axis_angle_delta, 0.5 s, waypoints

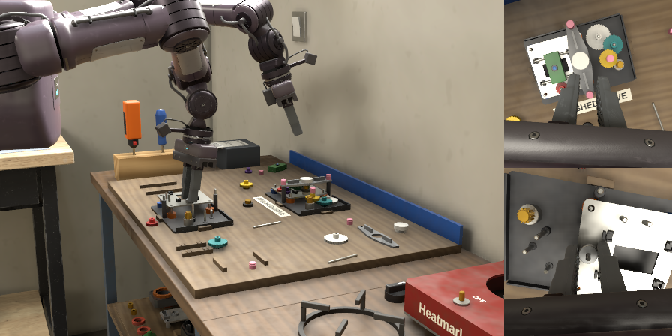R 406 72 69, -16 -7 -98, -42 91 0, 19. L 670 116 200, 34 -6 -94, -18 -98 0, 16. Base. Camera 222 -1383 487, 21 95 -24, 98 -22 -1

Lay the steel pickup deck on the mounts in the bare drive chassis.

right position: 0.0 -0.1 -1.2; rotation: 0.82 -0.35 -0.46 0.1; gripper: 0.0
left position: 0.0 0.0 0.0
base: 0.0 0.0 0.0
